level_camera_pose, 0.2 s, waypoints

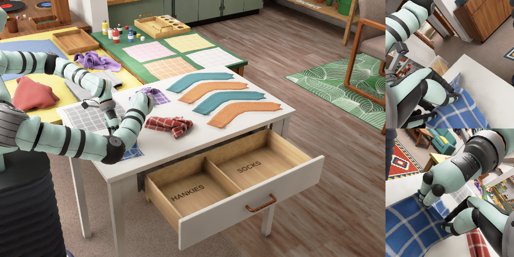R -240 945 1399, 0 100 -1, -58 1 81, 0, tips 13 30 105, 14 42 105, 5 38 52. L -295 944 1359, 0 100 0, -58 0 81, 0, tips 13 -31 105, 15 -42 105, 5 -38 53. Base. Camera 1853, 1 55 84, 100 -2 0
R440736600500600499442501581000t500500500i500500500m500500500 L426736590500600500442500581000t500500500i500500500m500500500 B500500500

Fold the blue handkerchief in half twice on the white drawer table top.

R440732600500600499443501582000t502518493i504482491 L426732590500600499443501582000t502481492i503519491
